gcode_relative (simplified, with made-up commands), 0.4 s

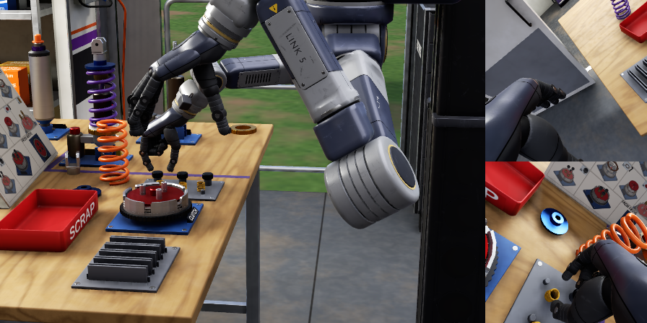R 506 -275 67, 0 0 -100, 100 -4 0, 18, tips 15 24 124, 15 70 125, 6 44 74, -10 40 66, -22 39 59. L 305 369 328, 0 0 -100, -100 0 0, 96, tips 15 12 123, 21 -106 124, 4 -106 125, -13 -107 122, -28 -104 102. Base. Camera 61 1433 603, 14 -95 -29, -99 -15 -1

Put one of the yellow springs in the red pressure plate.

T1 G91 G1 X1.4 Y-5.7 Z-12.8 A0.0 B0.1 C2.5 S17.9
